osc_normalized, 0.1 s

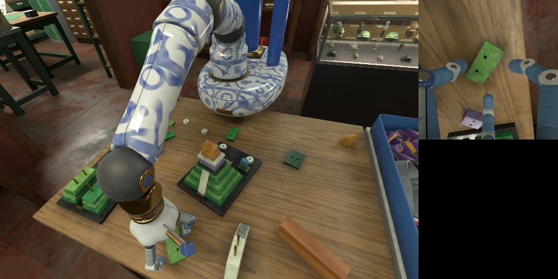R 668 48 850, -1 0 -100, 68 -73 0, 68, tips 0 -42 147, 36 21 147, -37 21 146. Base. Camera 777 231 1318, -65 -31 -69, -37 93 -7

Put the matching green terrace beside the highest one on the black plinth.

[0.001, -0.003, -0.023, 0.000, 0.000, 0.000, 0.03, 0.000, 0.000, 0.000, 0.000, 0.000, 0.000, 0.000, 0.000, 0.000, 0.000, 0.000, 0.000]
